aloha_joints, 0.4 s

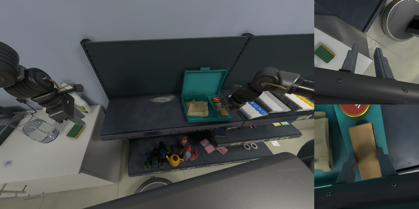R joints 92 79 -101 113 -69 -14 132, 448 -518 52, 28 -5 -96, -17 -99 0, 39. L joints 118 45 -110 125 -71 17 94, 448 254 187, 3 -14 -99, -97 -24 0, 30. Torso joints 859. Base. Head -13 49. Camera 126 -17 578, 65 -14 -75, -22 -98 0
[2.067, 0.778, -1.912, 2.177, -1.236, 0.289, 1.648, 0.27, 1.603, 1.374, -1.771, 1.972, -1.201, -0.251, 2.297, 0.35, 0.859, 0.000, 0.000, 0.000, -0.218, 0.849]

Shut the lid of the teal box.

[2.067, 0.778, -1.912, 2.178, -1.236, 0.289, 1.648, 0.27, 1.602, 1.374, -1.771, 1.971, -1.200, -0.251, 2.297, 0.49, 0.859, 0.000, 0.000, 0.000, -0.217, 0.848]
